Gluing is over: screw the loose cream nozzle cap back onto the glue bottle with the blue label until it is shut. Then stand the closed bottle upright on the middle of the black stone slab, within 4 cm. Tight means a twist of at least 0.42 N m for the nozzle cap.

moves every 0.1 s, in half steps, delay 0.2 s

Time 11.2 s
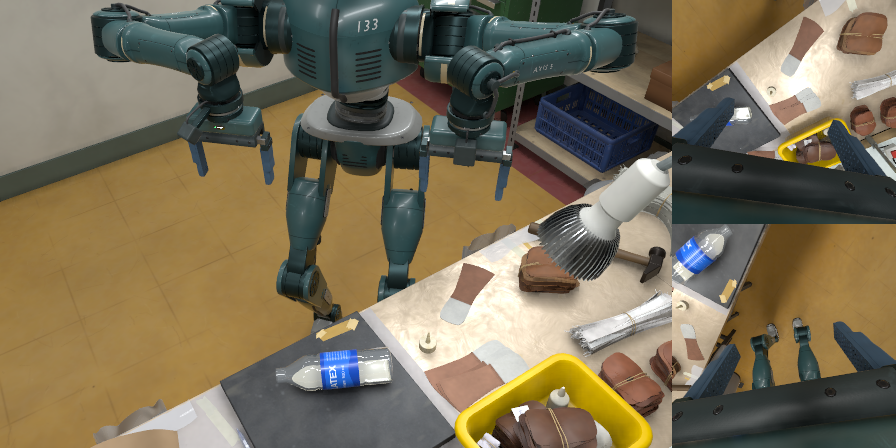C543 R452662453500600500404500526110e400619507 L547665440501600500597500475110e609622480

hold
R500506500 L500506500
R500518500e500518500 L500518500e500518500
R500536500e500536500 L500536500e500536500
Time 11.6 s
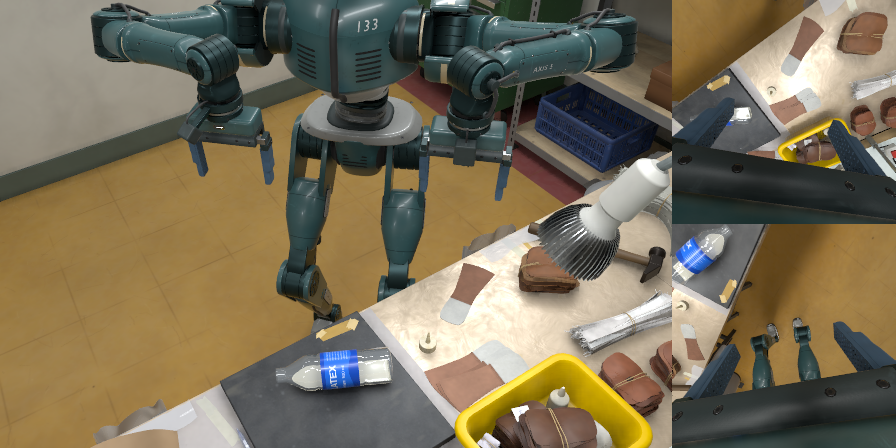C543 R452662453500600500404500526110e400619507 L547665440501600500597500475110e609622480

R500548500e500546500 L500548500e500544500
R500552500e498546500 L500552500e502546500
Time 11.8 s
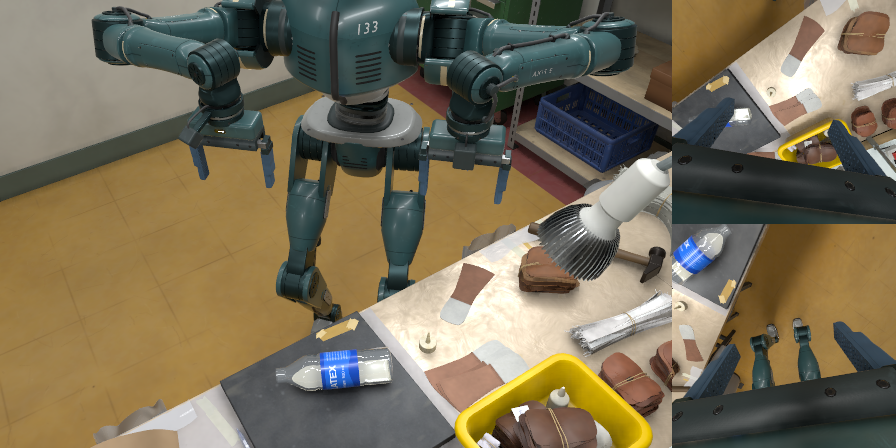C543 R452665453500600500404500526110e400621507 L547668440501600500597499475110e609623480

R500544500e500542500 L500544500e500544500
R500540500e500542500 L500540500e500542500
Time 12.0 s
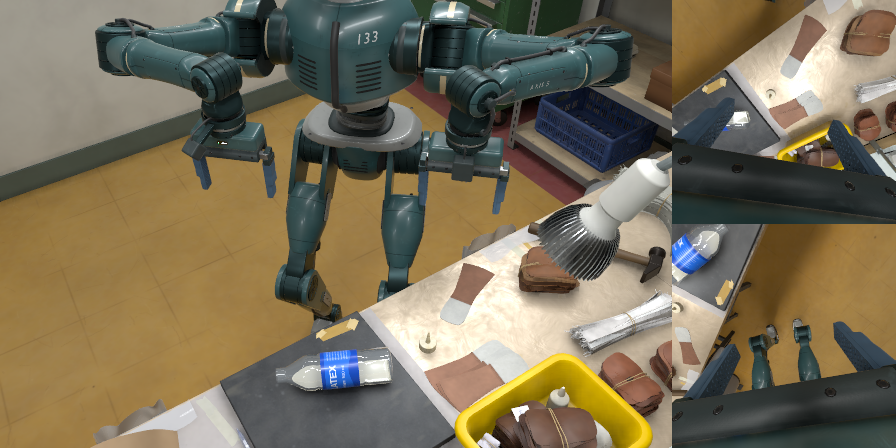C543 R452671453500600500404500526110e400626507 L547674440501600500597499475110e609628480

R500534500e502540500 L500534500e498538500
R500520500e502528500 L500520500e498528500
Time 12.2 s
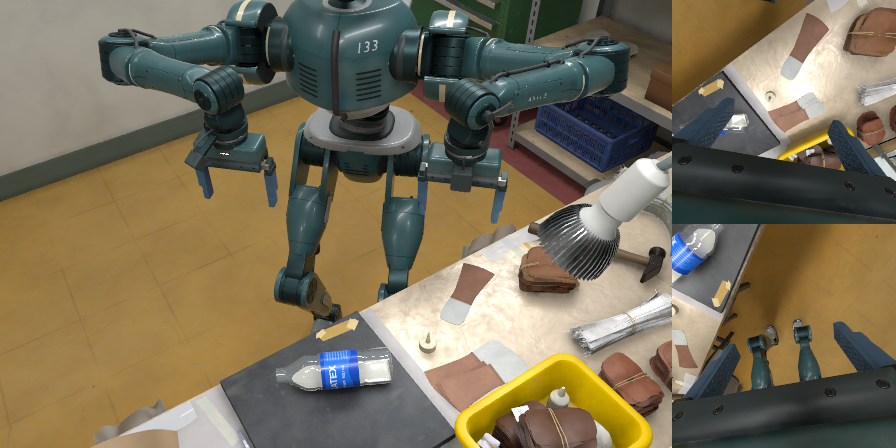C543 R452676453500600500404500526110e400631507 L547679440501600500597500475110e609633480

hold
R500500500
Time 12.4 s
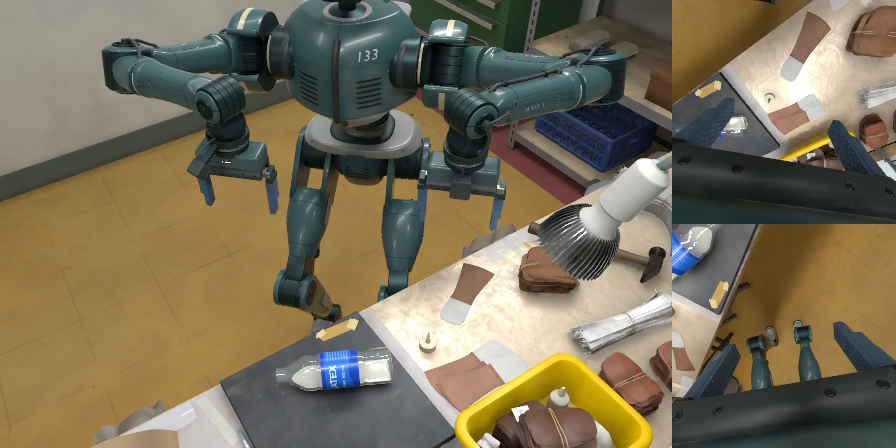C543 R452679453500600500404500526110e400636507 L547682440501600500597499475110e609638480

hold
hold
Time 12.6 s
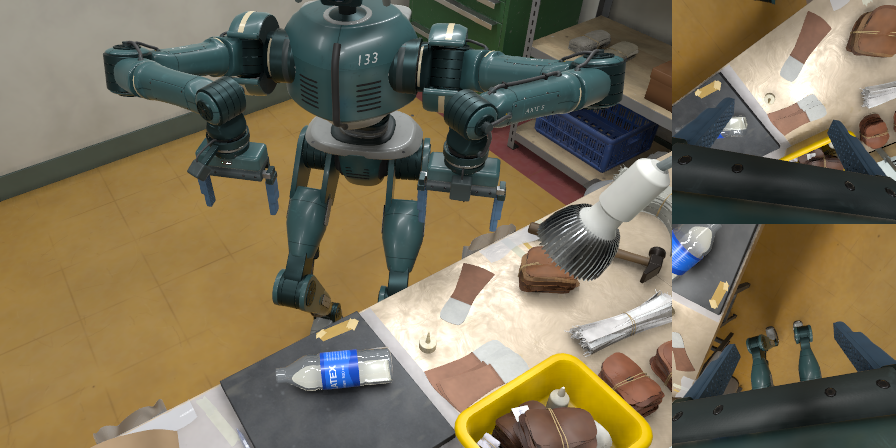C543 R452679453500600500404500526110e400637507 L547682440500600500597500475110e609639480

hold
R519512477503512495470 L492518485500488500460
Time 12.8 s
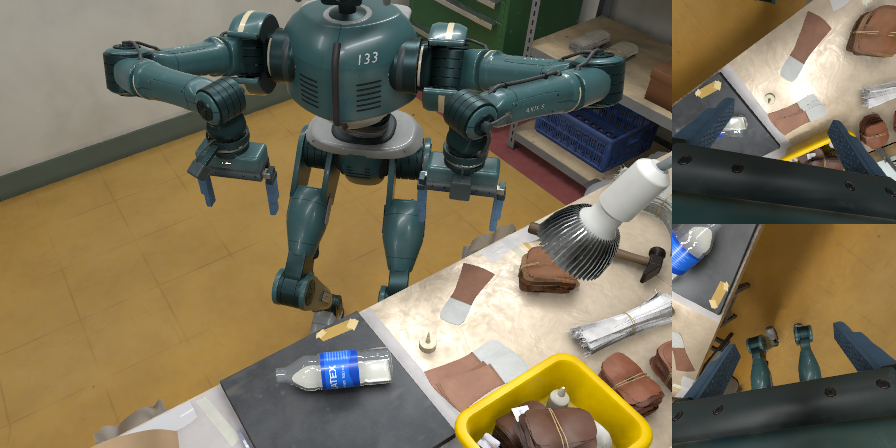C543 R452679453500600500404500526110e400637507 L547682440501600500597500475110e609639480

R537524450508524490500 L485538471500474500460
R551538430511532485500 L480554460500462500460
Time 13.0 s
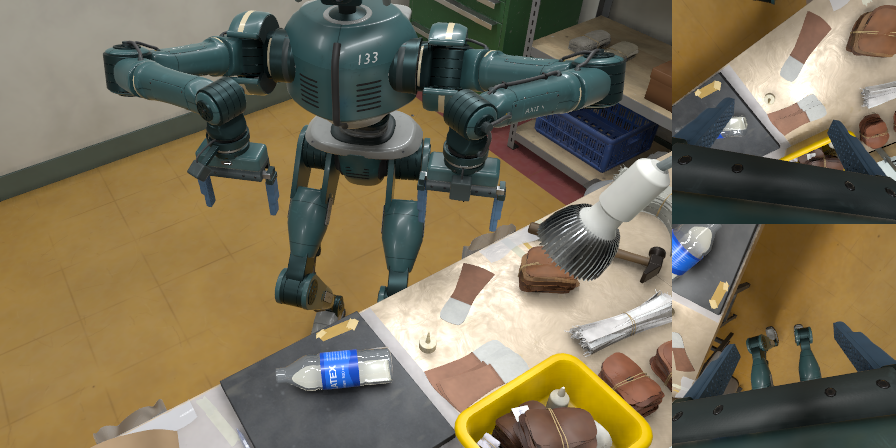C543 R452679453500600500404500526110e400637507 L547682440501600500597500475110e609639480

R559544422509538479500 L479562456500454500463
R563548419509544477500 L479566456500450502500
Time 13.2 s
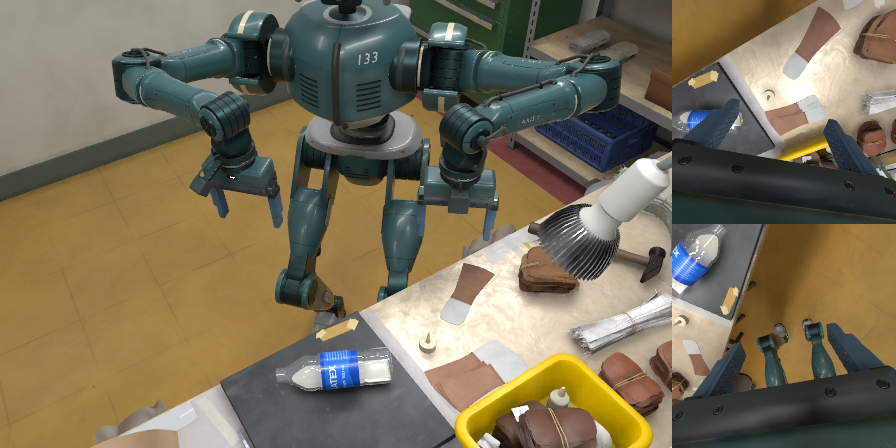C543 R457683446505600503407503538091e405639503 L545688436501600500599499488095e607640478

R564552417508548475500 L480568460499450502500
R564558417505554470500 L481570463498448500500e472514478
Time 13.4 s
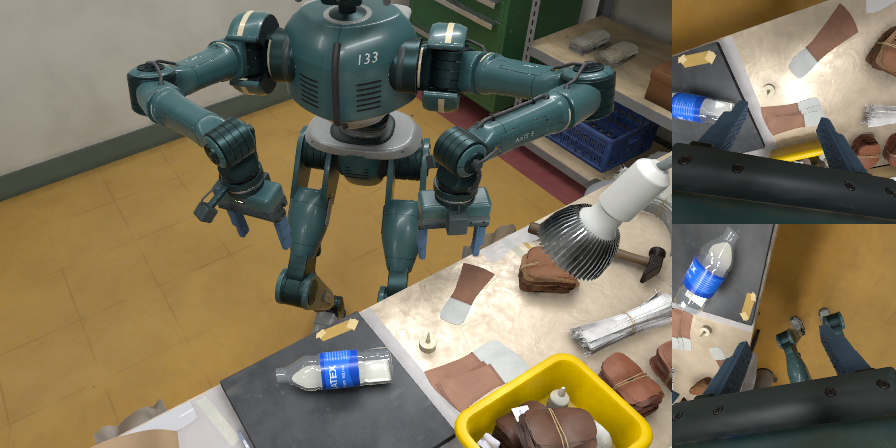C543 R464688437514599506415509552080e412643497 L542695431501600501600499507077e604641475

R559562420501558469500 L482572469500446500500
R552566426498562466500 L486572475500446500500
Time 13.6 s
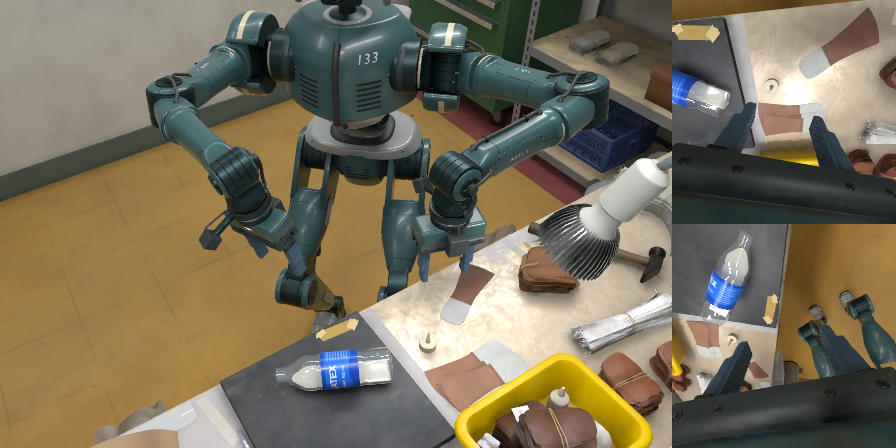C543 R471694428524597505427515567080e421647492 L540703427500600501597500526062e601644472

R548568433495564464500 L491570480498448500500
R533566449492560467500 L492564485498452500500
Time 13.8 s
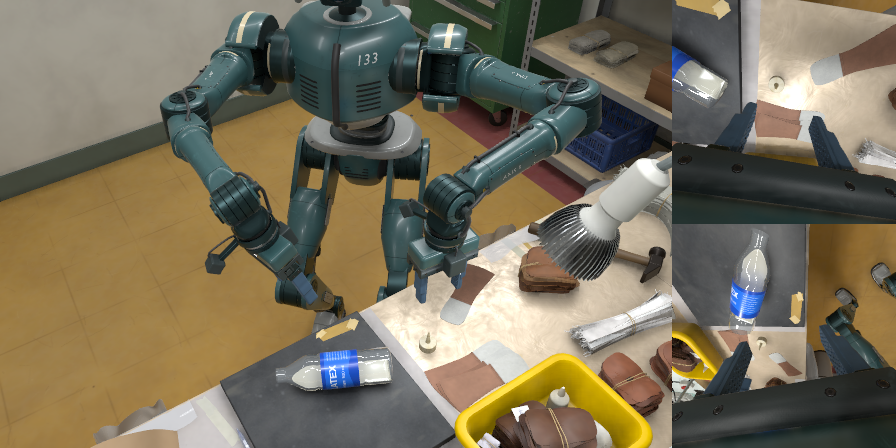C543 R477701420536593499447522582080e427653490 L538711424500600501589499546062e597645469

R520558464490552474500 L494558491498458500500
R509550479491534481500 L499546494500474500500
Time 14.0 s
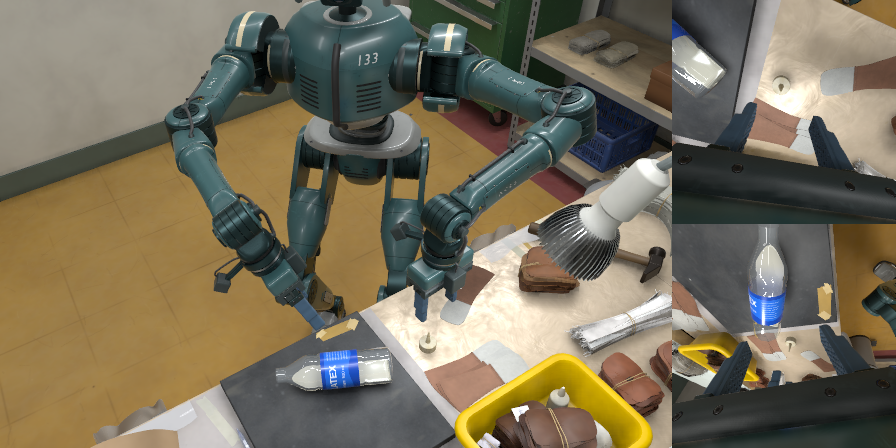C543 R482709413547588487471529591080e427660489 L537718422500600500578499562062e595649467

R506540490496516491500 L500534498e495506497
R503522495497506497500 L500520498
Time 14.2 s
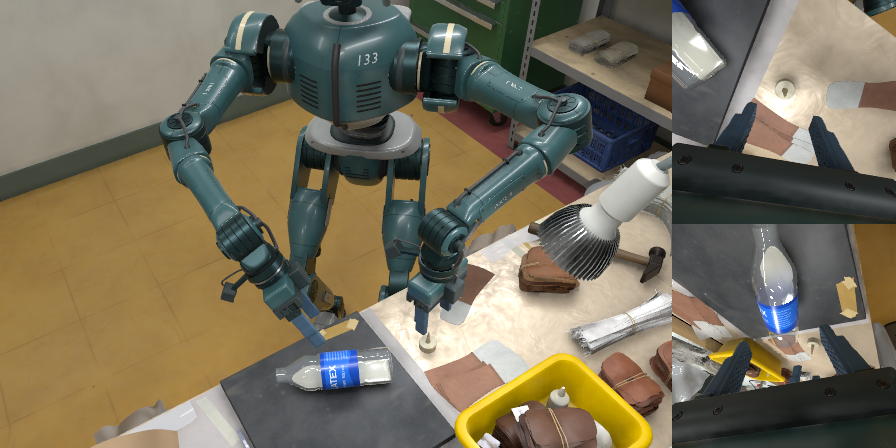C543 R483715410551583476489534593080e423665490 L537725421501600500568499573062e594651466

hold
R498500500
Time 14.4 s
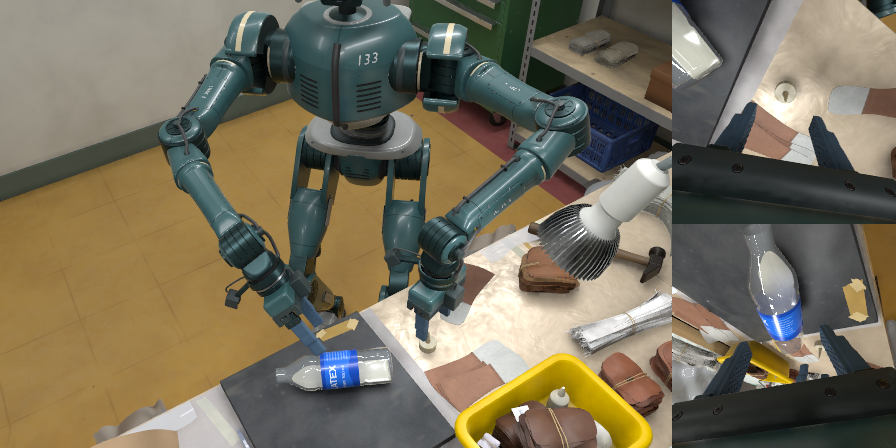C543 R484719409552581473494535593080e422669491 L537728421501600501567499574062e593652466

hold
R500502498500500500494 L499500502498500500492
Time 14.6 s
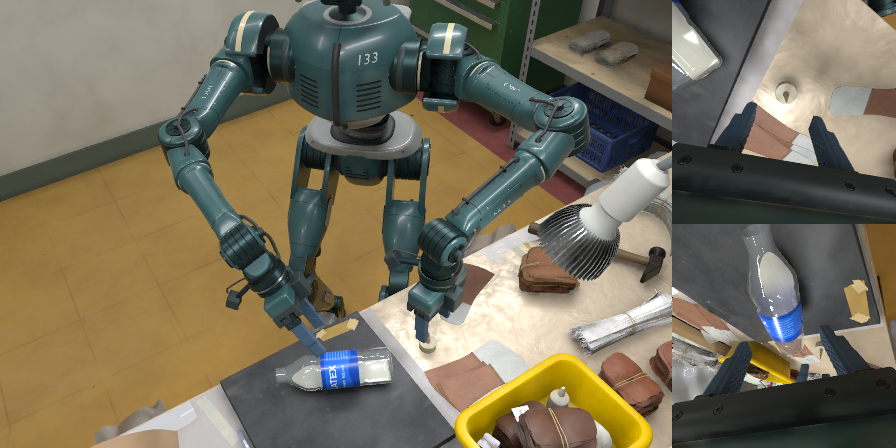C543 R484719409552581472495536593080e422669491 L537728420500600500567499574062e592652465

R502514493 L497510505
R509528487500502500500 L495524505
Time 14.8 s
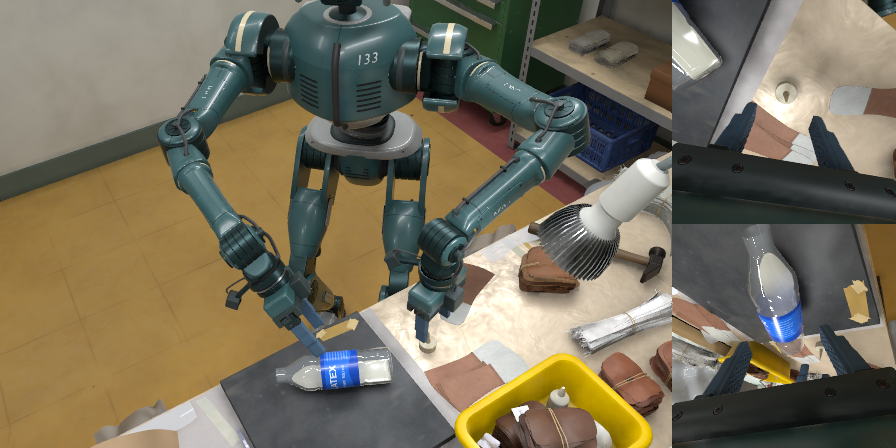C543 R484719409552581472495536593080e422669491 L537728420500600500568500574062e592652465

R517538484 L493538506
R521544485 L495544505
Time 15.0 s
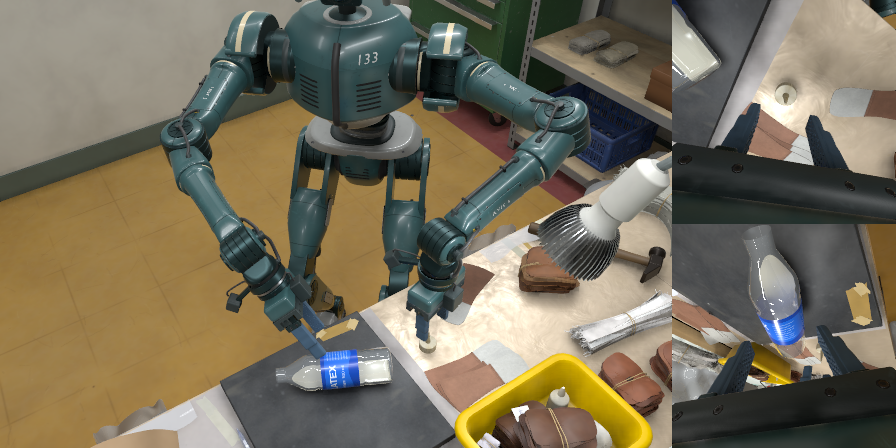C543 R484721408552581472495536593074e423670491 L536730421500600499567500574054e593653466

R523542484 L499542502
R523538486 L499538502
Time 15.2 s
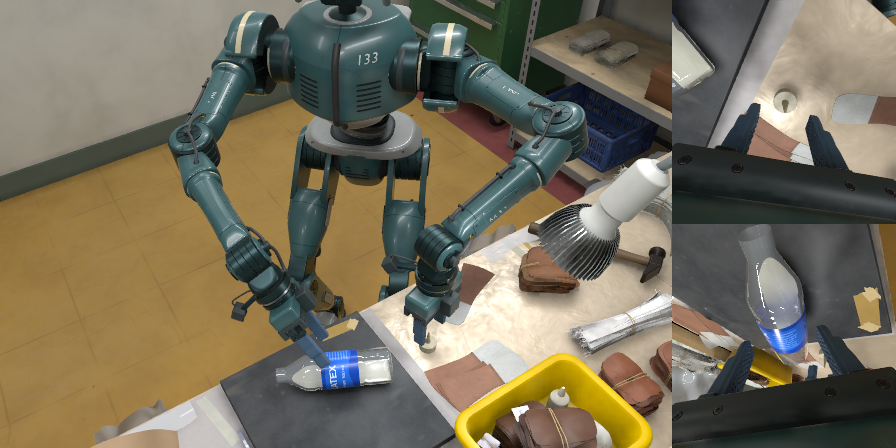C543 R486726406552581472495536593074e426672490 L536734422500600500568500574054e592654465

R520532489 L499532502
R516528490 L500528500
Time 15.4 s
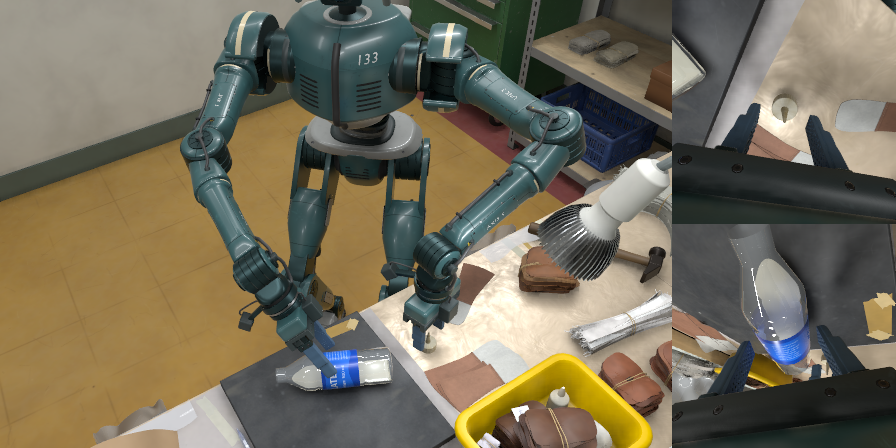C543 R489730404552581472495536593074e432675489 L535739422500600500567500574054e591657464

R512520491 L500522500
R511514495 L500514500
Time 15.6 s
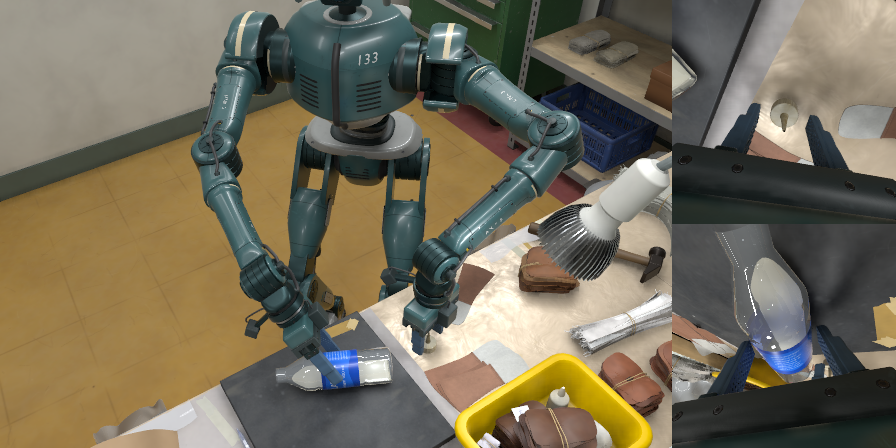C543 R491734403552581472495536593074e437677489 L535742422500600500567500574054e591659464

L500506500
hold
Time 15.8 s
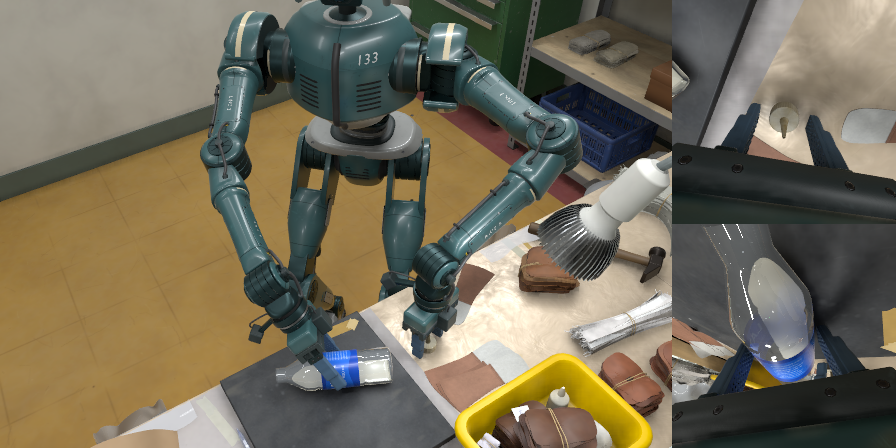C543 R492736402552581472495536593074e441678489 L535744422500600500568500574054e590660464

R500500498
R500500498500502500460 L500500500500500500460
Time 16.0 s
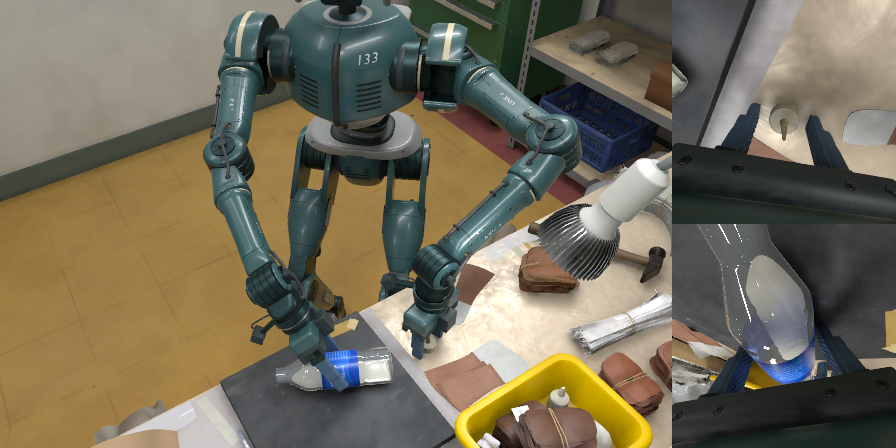C543 R493736402552581472495536593074e442678489 L535745422500600500568500574054e590660464

R500500500500500500460 L500500500500500502460
R498500500500500500460 L500500500500500500460
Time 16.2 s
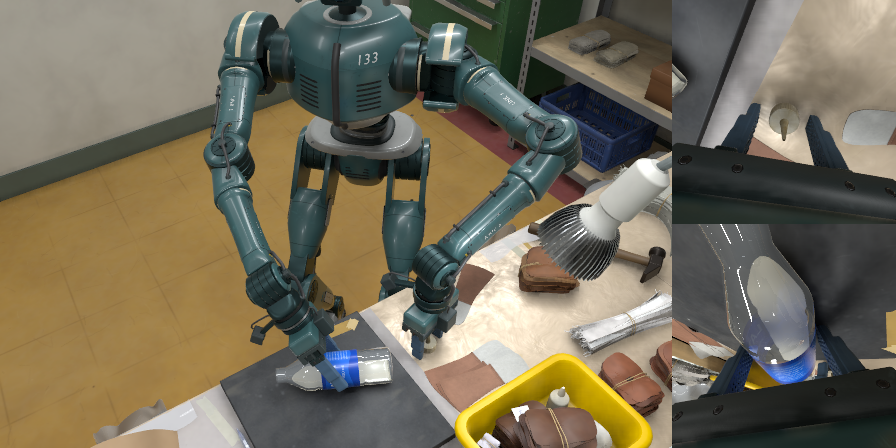C543 R492736402551581471495536593074e443678489 L535745422500600500568500574054e590660464

R500500500500500500460 L500500500500500500460
R500500500500500500490 L500500500500500500466
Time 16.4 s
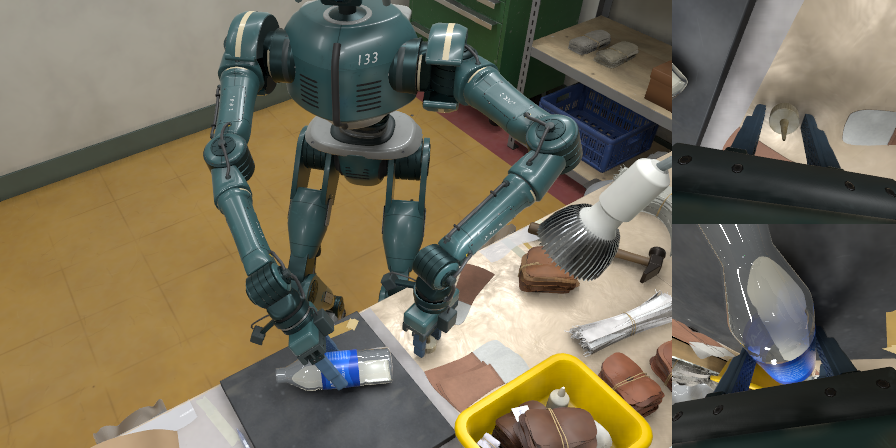C543 R492736402551581471495536593062e442678489 L535745422500600500568501574038e590660464

R500500500500500500490 L500500500
R500500500500500500490
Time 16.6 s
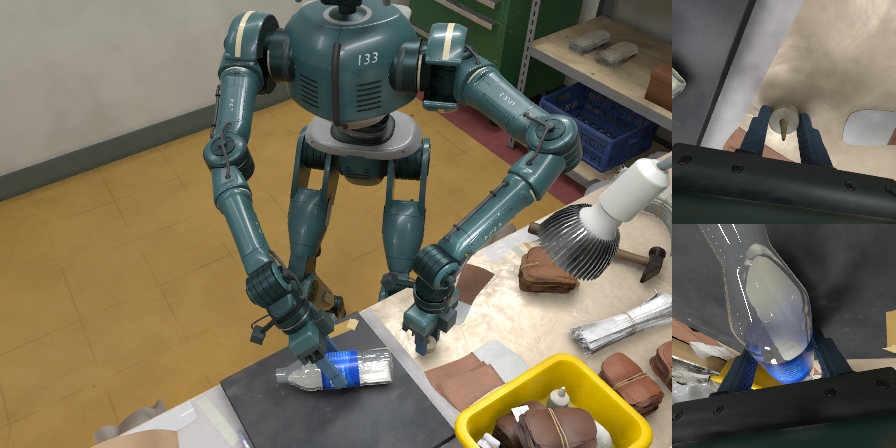C543 R492736402551581471495536593059e442678489 L535745422500600500568500574032e590660464

hold
hold
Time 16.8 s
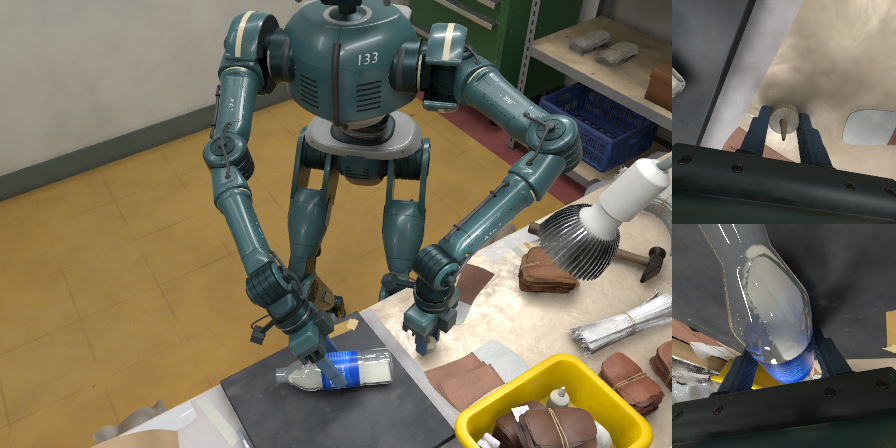C543 R492736402551581471496536593059e442678489 L535745422500600500568500574031e590660464

hold
hold
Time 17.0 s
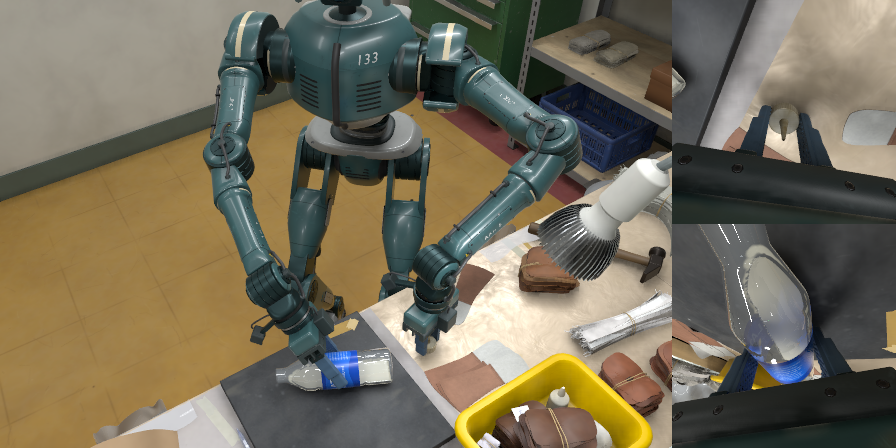C543 R492736402551581471495536593059e442678489 L535745422500600500568500574031e590660464

R498486500500500510500 L500476500e500484502
R496468501497498521500 L500450500500498500500e505472503
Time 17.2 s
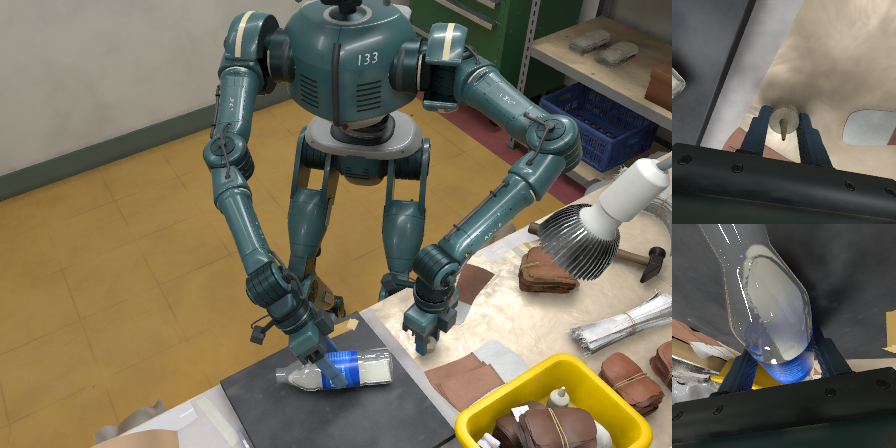C543 R492736402551581471495536593059e442678489 L535745422500600500568500574031e590660464

R494448499491494533500 L498432499500492500500e507470504
R492438500487488540500 L496424499502486500500e505468505
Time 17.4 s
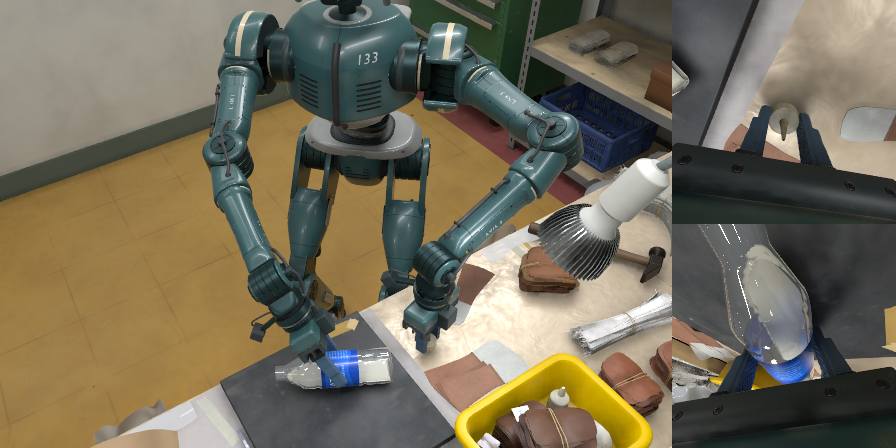C543 R492734402547583471493536593059e442677488 L535741422500600499567500574031e590659464

R494436499481480542500 L493420498502482500500e503466505
R494444499475474541500 L493420496500480500500e499466504
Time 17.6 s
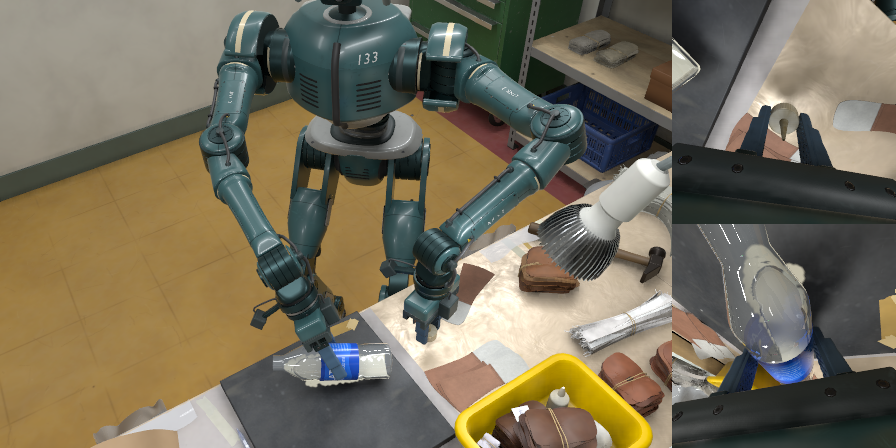C543 R491728402536588469485538591059e441672488 L535733422500600500564500577031e591656465

R496452499472468536500e482446500 L490420494500480500500e495464503
R500460498468462530500 L486420495500480500500
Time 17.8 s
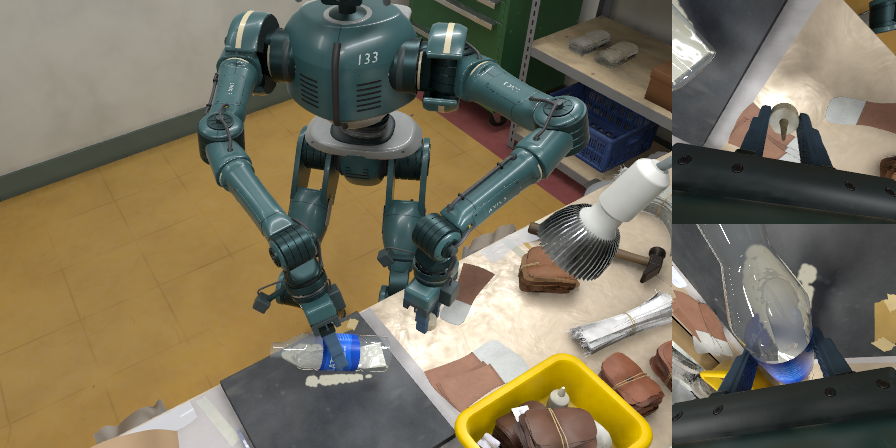C543 R491721402524590464471542586059e441665487 L534724421500600500559500581031e592652465

R502470500467458526500 L482420492500480500500
R504478501469458524500 L479422491502480500500
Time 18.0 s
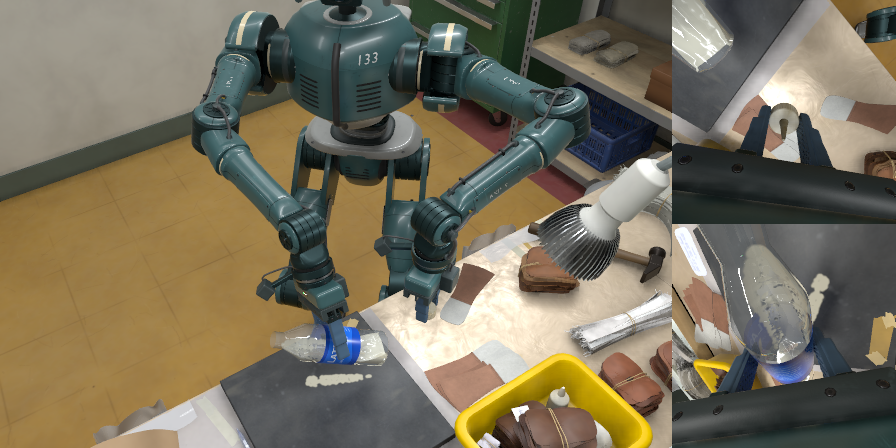C543 R490716402517588457454546576059e439659487 L533715421500600500552500585031e592648466

R506482501470456522500 L476424487502480500500
R506486501470456520500 L472426486500480500500e466464496
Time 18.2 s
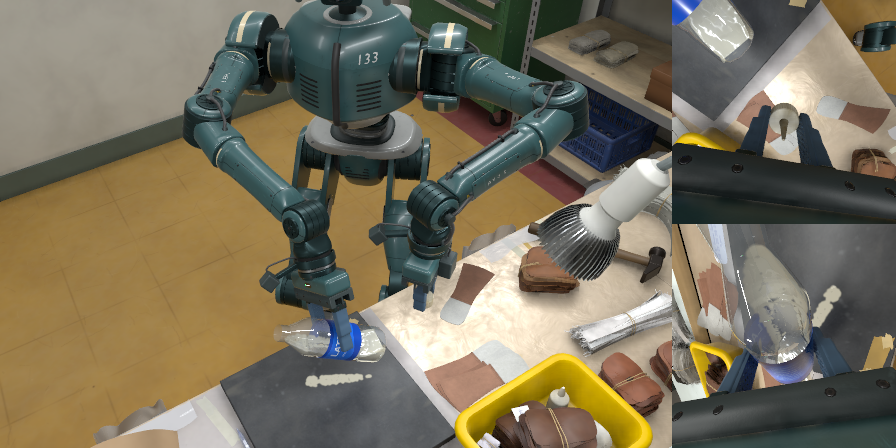C543 R491713402516584449438549561059e436655488 L531706420500600500545500589031e590644466

R507490502467454518500 L467428483500478500500
R507494504469454516500 L461432483500478500500
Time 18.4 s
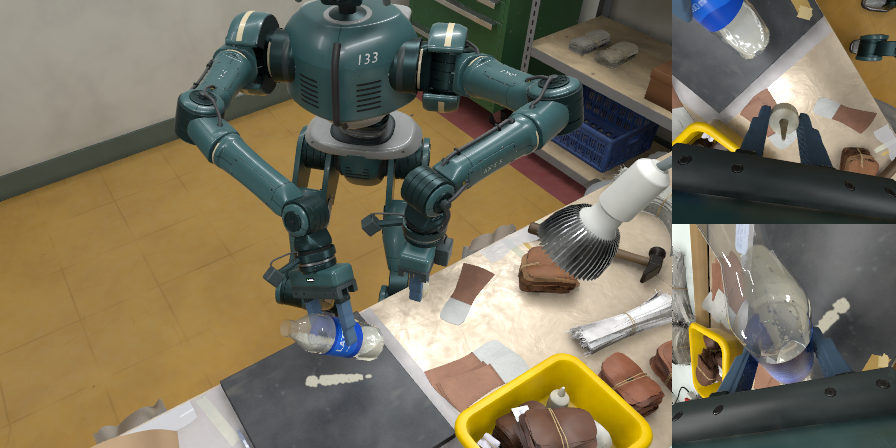C543 R491711402519579442425549543059e433653488 L528698418500600500538500593031e587641465

R509496502469454516500 L454438478500478500500
R509498502469454518500 L448446473500476500500
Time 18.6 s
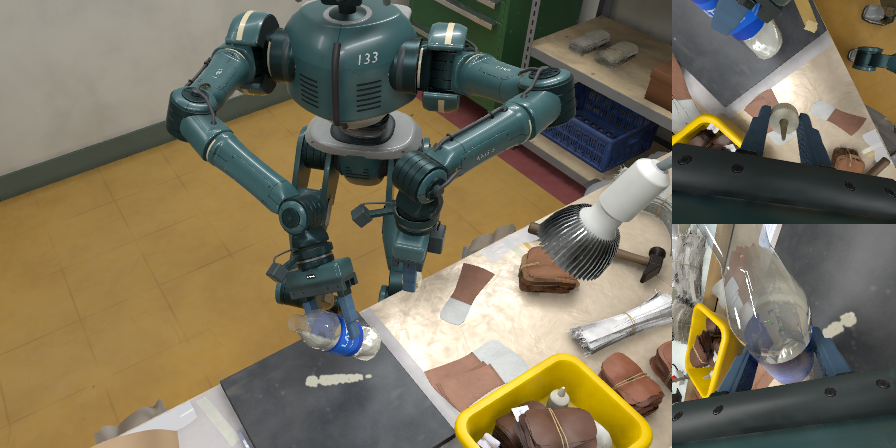C543 R492710402524573436415548523059e429652489 L524690417500600501530500595031e583637465

R510502506471454517500 L444460472498476500500
R510504506471454515500 L442474473498478499500
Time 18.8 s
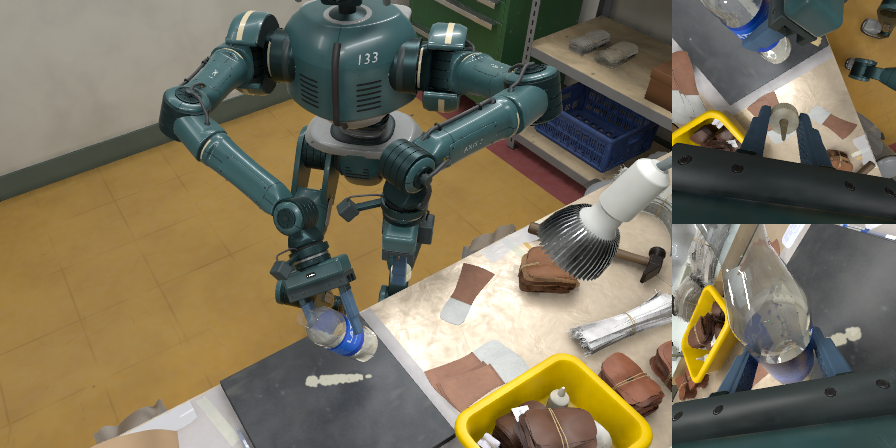C543 R493710402531567433410543502059e426652490 L519683414500600501521499598031e576635464

R509504504469454516500e487496505 L449486475500484500500
R507506504469454516500 L456494480500486500500
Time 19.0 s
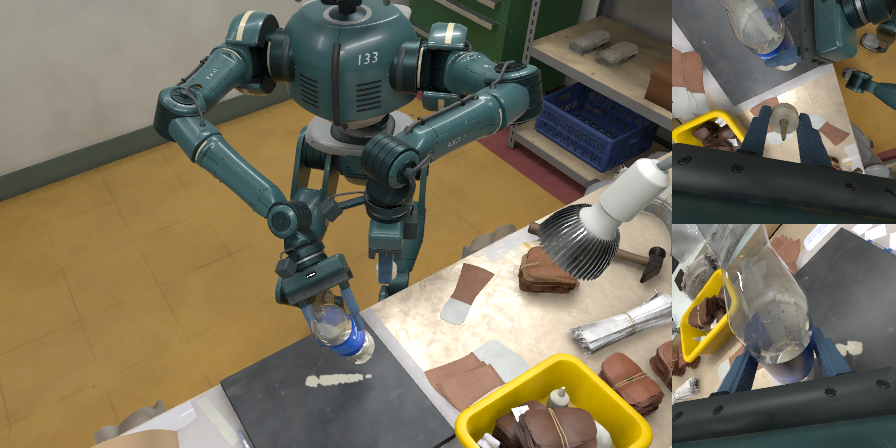C543 R494711403539562432409536481059e423652491 L512679411500600500512500599031e568633463

R510508506471456515500 L467500483498490500500
R507508504473460515500 L477502489498494500500
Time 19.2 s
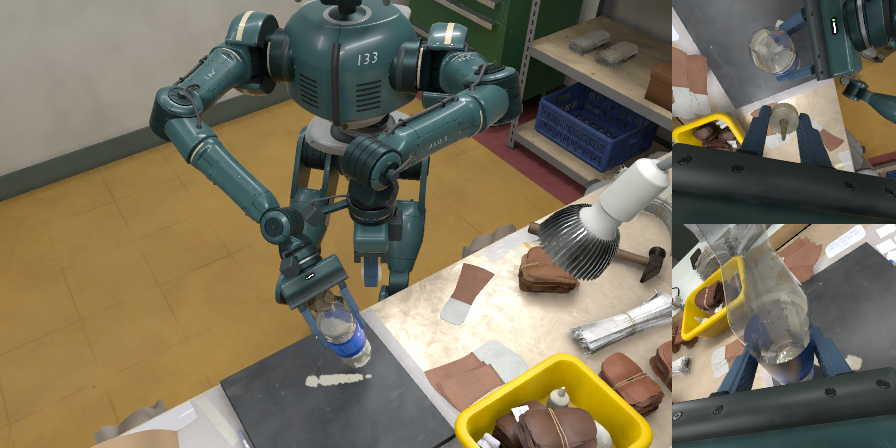C543 R495711403547557432412526460059e422652491 L507678408500600501506499600031e560633462

R505506503477466514500 L488502495
R503504503482474512500 L498500499
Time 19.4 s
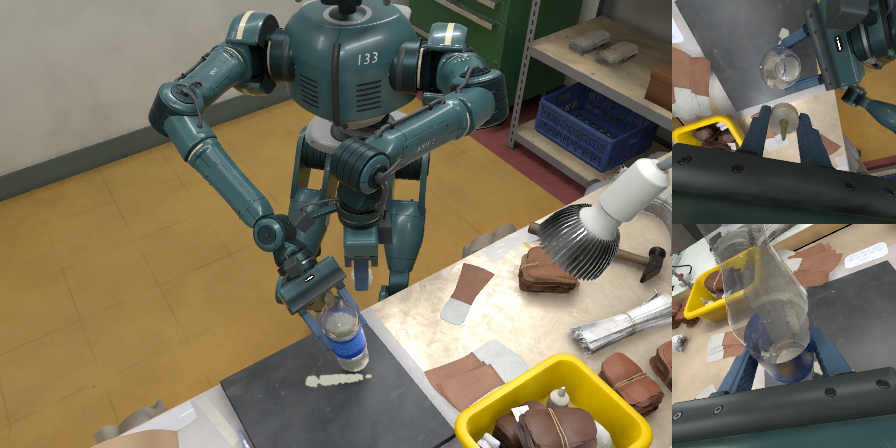C543 R496712404555552435419516444059e422650491 L503678407500600500503500600031e554634462

R500504502486480510500
R502504501489486507500
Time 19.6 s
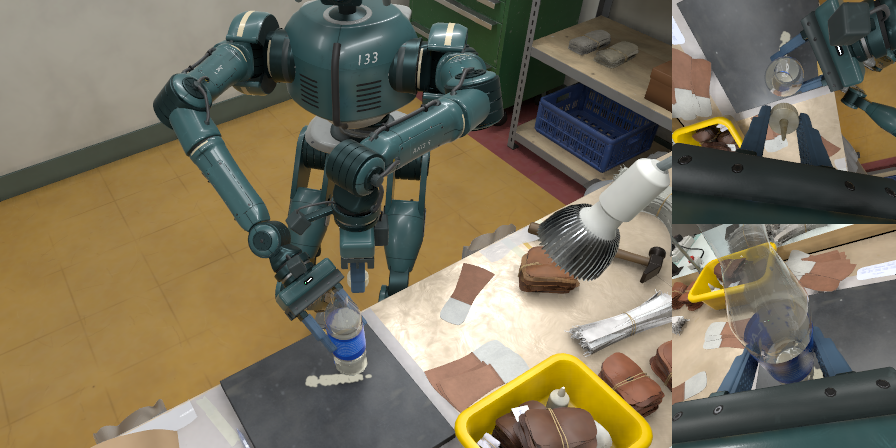C543 R497713404560550438426507433059e426646491 L503678406500600500502500600031e552634462

hold
R500500500500498500500
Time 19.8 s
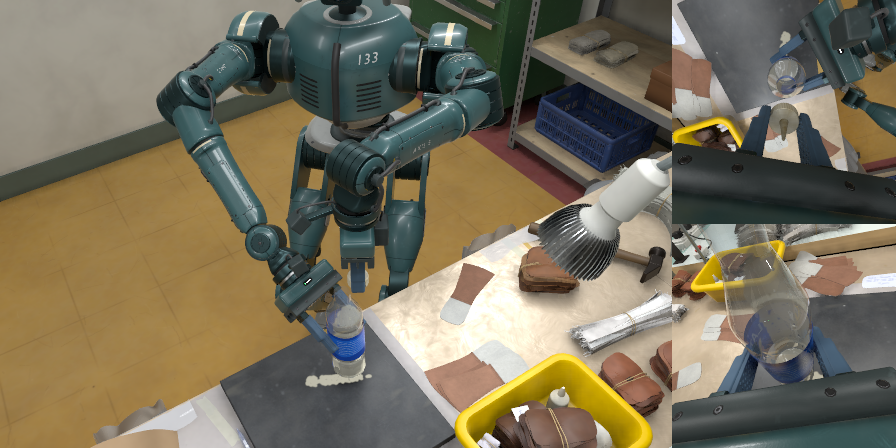C543 R497713404563549440430501428059e428645491 L503678406500600500502500600031e552634462

hold
R500500500
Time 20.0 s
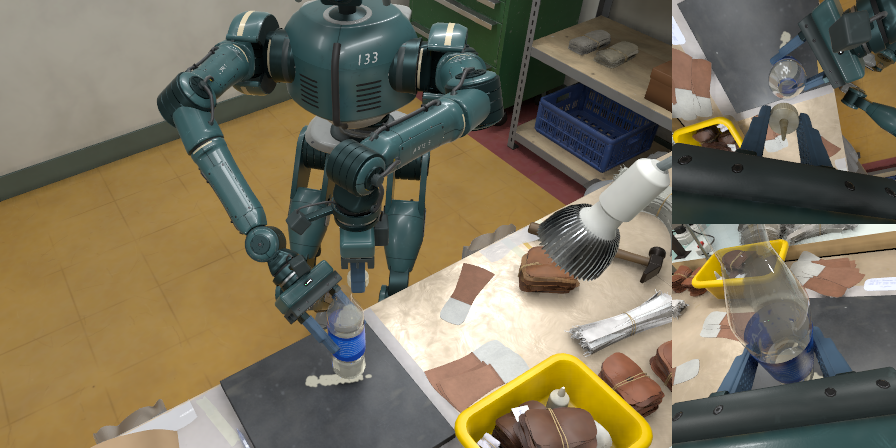C543 R497714405563549440432499427059e428645490 L503678406500600500502500600031e552634462

hold
hold
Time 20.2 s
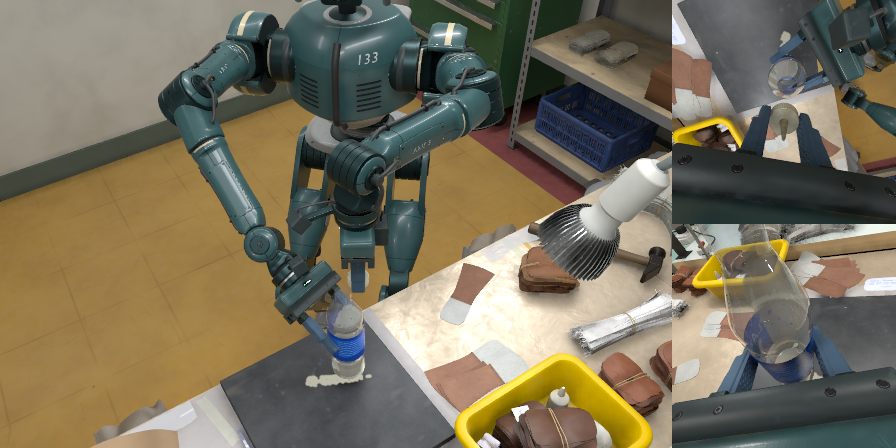C543 R497714404564549441432500427059e429645490 L503678406500600500502500600031e552634462

hold
hold
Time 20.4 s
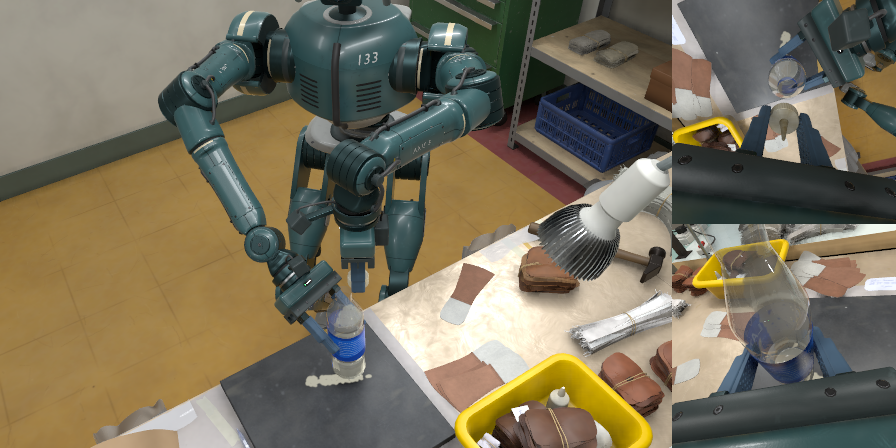C543 R497714405564549441432500427059e429645490 L503678406500600500502500600031e552634462

L490504500502498500500
L479508499
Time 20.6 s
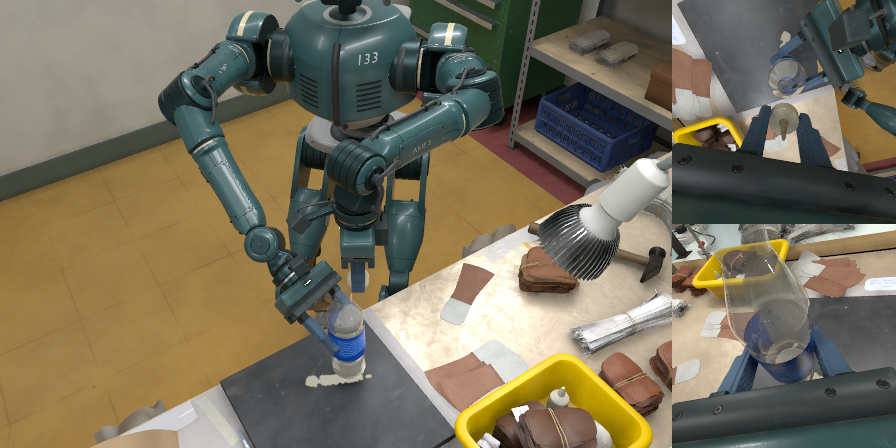C543 R497714405564549441432500427059e429645490 L503678406500600500502500600031e552634462

L473514500501500498500
L475516500
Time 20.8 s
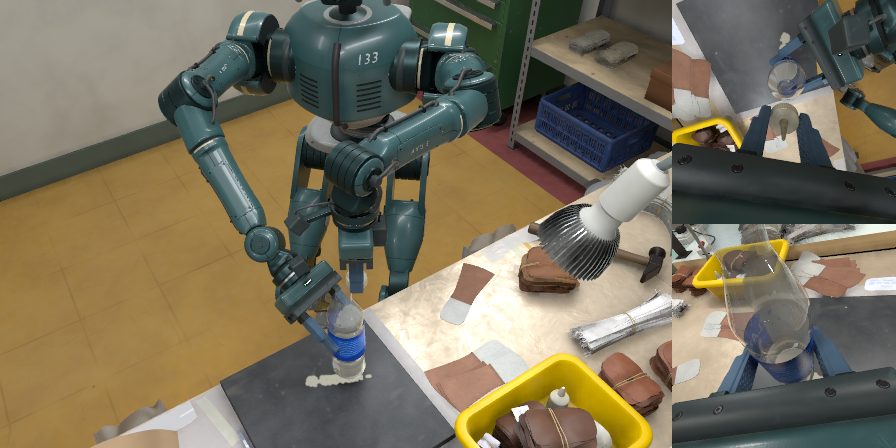C543 R497714405564549441432500427059e429645490 L501679406500600501501499600031e551635462

L484516500
L492514500500500500500
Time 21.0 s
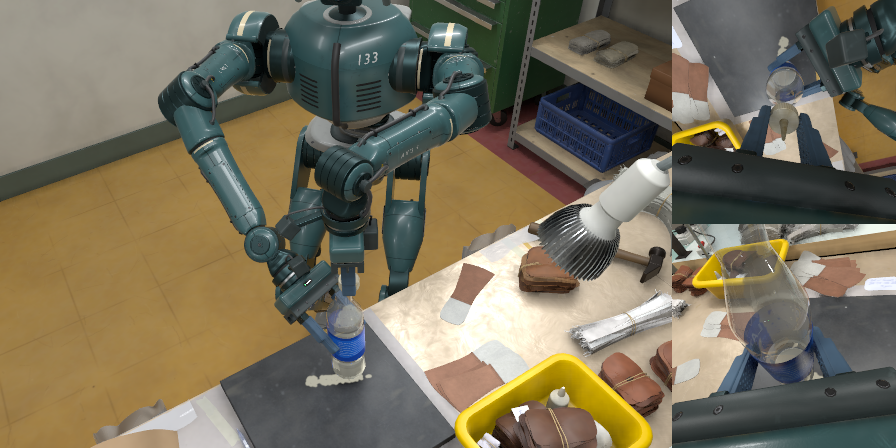C543 R497714405564549441432500427059e429645490 L498680406501600501501499600031e548636462

L496512501
L498512500
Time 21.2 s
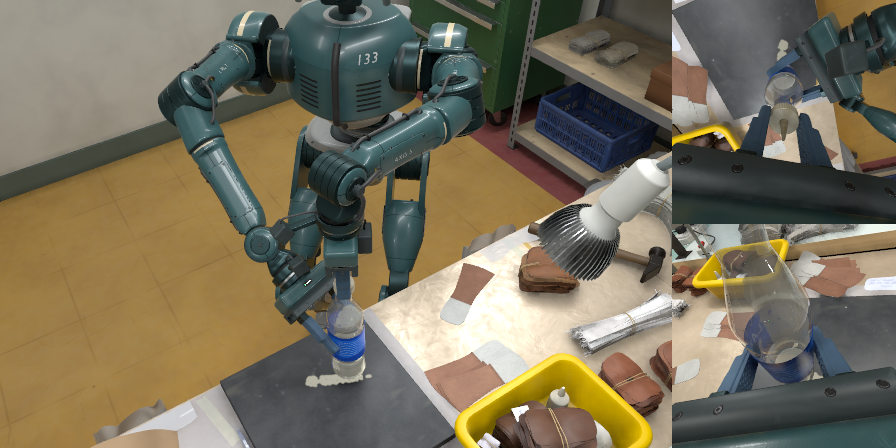C543 R497714405564549441432500427059e429645490 L497682406501600501501499600031e545637462

L500512500
L502514500e502498500
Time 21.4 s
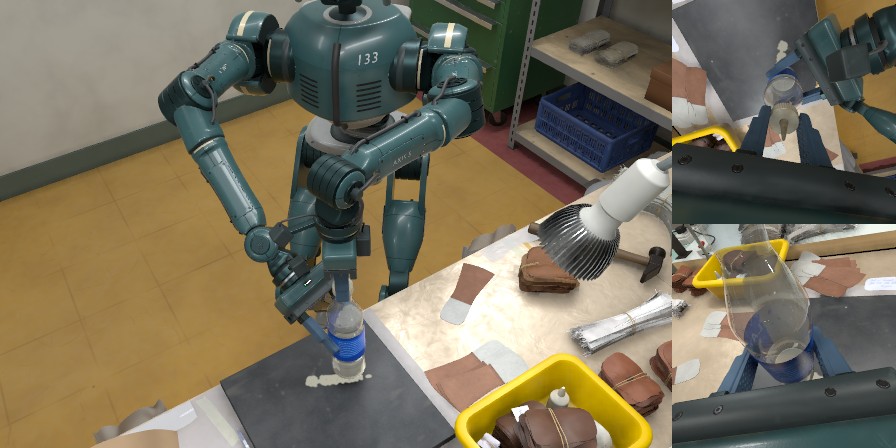C543 R497714405564549441432500427059e429645490 L496683406501600501501499600031e545638461

R500496500498500499500 L500516500
L500512500
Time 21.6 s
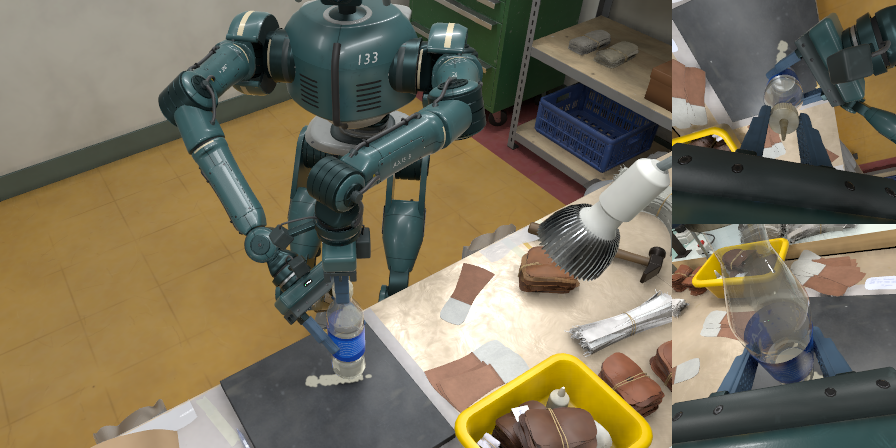C543 R497714405564549441432500427059e429645490 L497685406501600501501499600031e546638461

L500506502502500500500
R501496498
